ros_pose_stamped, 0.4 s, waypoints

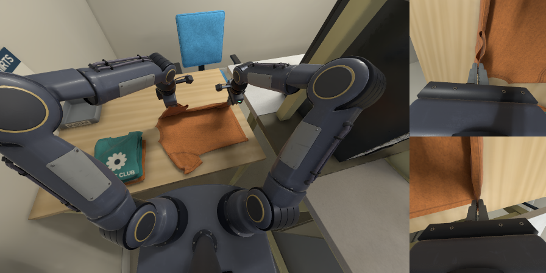R 573 -185 59, 31 6 -95, 94 16 31, 4. L 514 104 129, 31 5 -95, -93 -16 -32, 2. Base. Head -5 58. Camera 41 -6 585, 53 -5 -85, -9 -100 0
right_pose: {position: {x: 0.5731, y: -0.1847, z: 0.0592}, orientation: {x: 0.635, y: 0.756, z: 0.123, w: 0.100}}
right_gripper: {position: 0.0040}
left_pose: {position: {x: 0.5137, y: 0.1043, z: 0.1291}, orientation: {x: -0.756, y: 0.635, z: -0.103, w: 0.122}}
left_gripper: {position: 0.0024}
base: {forward: 0.0000, left: 0.0000, turn_left: 0.000}
head: {pan: -0.086, tilt: 1.013}

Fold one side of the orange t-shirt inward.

right_pose: {position: {x: 0.5545, y: -0.1878, z: 0.0529}, orientation: {x: 0.628, y: 0.750, z: 0.158, w: 0.133}}
right_gripper: {position: 0.0063}
left_pose: {position: {x: 0.4699, y: 0.0964, z: 0.1085}, orientation: {x: -0.749, y: 0.630, z: -0.131, w: 0.157}}
left_gripper: {position: 0.0000}
base: {forward: 0.0005, left: -0.0008, turn_left: 0.000}
head: {pan: -0.089, tilt: 1.011}
